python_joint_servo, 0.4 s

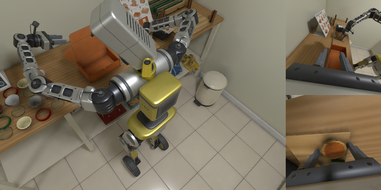R joints 99 67 -123 105 78 -56 43, 446 -347 28, 21 0 -98, 2 100 0, 90. L joints 85 36 -68 51 138 -84 106, 579 154 293, -1 -91 -42, -100 1 0, 40. Torso joints 450. Base. Camera -356 372 1007, 40 -37 -84, -66 -75 2
right.servo_j([1.729, 1.166, -2.150, 1.827, 1.363, -0.971, 0.748])
right.gripper.move(0.090)
left.servo_j([1.481, 0.636, -1.193, 0.893, 2.404, -1.474, 1.841])
left.gripper.move(0.040)
torso.move(0.450)
base.move(0.000, 0.000, 0.000)

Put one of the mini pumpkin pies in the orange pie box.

right.gripper.move(0.084)
